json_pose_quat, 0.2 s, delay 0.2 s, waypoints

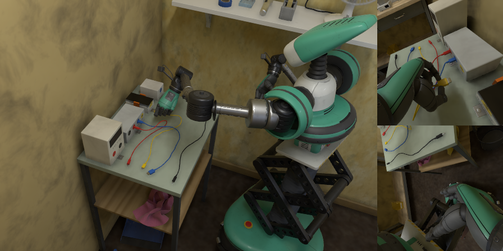R 259 -43 923, -72 64 -24, 55 32 -77, 96, tips 15 -12 123, 21 106 124, 4 106 125, -13 107 122, -28 104 102. L 580 348 861, 30 14 -94, 40 -91 0, 5, tips 17 -32 107, 18 -60 109, 6 -45 63, -10 -43 56, -22 -42 51. Base. Camera -314 1150 1901, 48 -55 -68, -71 -70 6
{"right": {"position": [0.259, -0.043, 0.923], "rotation": [0.612, -0.579, -0.535, 0.060], "gripper": 0.096, "thumb": [0.015, -0.012, 0.123], "index": [0.021, 0.106, 0.124], "middle": [0.004, 0.106, 0.125], "ring": [-0.013, 0.107, 0.122], "little": [-0.028, 0.104, 0.102]}, "left": {"position": [0.580, 0.348, 0.861], "rotation": [0.036, -0.965, -0.204, -0.162], "gripper": 0.005, "thumb": [0.017, -0.032, 0.107], "index": [0.018, -0.060, 0.109], "middle": [0.006, -0.045, 0.063], "ring": [-0.010, -0.043, 0.056], "little": [-0.022, -0.042, 0.051]}, "base": [0.000, 0.000, 0.000]}

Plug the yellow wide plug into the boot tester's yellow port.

{"right": {"position": [0.258, -0.043, 0.924], "rotation": [0.611, -0.580, -0.535, 0.059]}, "left": {"position": [0.561, 0.372, 0.837], "rotation": [0.036, -0.965, -0.202, -0.161], "gripper": 0.000, "thumb": [0.017, -0.036, 0.105], "index": [0.020, -0.053, 0.106], "middle": [0.006, -0.044, 0.063], "ring": [-0.010, -0.043, 0.055], "little": [-0.021, -0.041, 0.052]}}
